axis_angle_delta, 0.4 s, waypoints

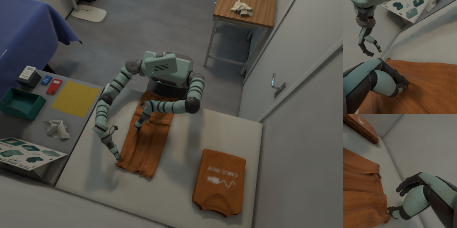R 755 -107 102, 20 21 -96, 67 68 29, 37, tips 13 15 104, 18 64 105, 3 64 105. L 538 -66 38, 18 -8 -98, -90 38 -20, 0, tips 11 -38 102, 20 -42 105, 3 -41 106. Base. Camera 936 275 1315, -40 -11 -91, -29 96 1

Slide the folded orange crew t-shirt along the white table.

right position: 0.0 0.0 0.1; gripper: 3.6; thumb: 0.0 0.0 0.0; index: 0.0 0.1 0.0; middle: 0.0 0.0 0.0
left position: 0.0 0.0 -1.7; rotation: -0.35 -0.04 -0.94 0.4; gripper: 0.0; thumb: 0.3 -1.6 -0.8; index: -0.3 1.3 -0.6; middle: 0.1 0.8 -0.4
base: 0.0 0.0 0.0
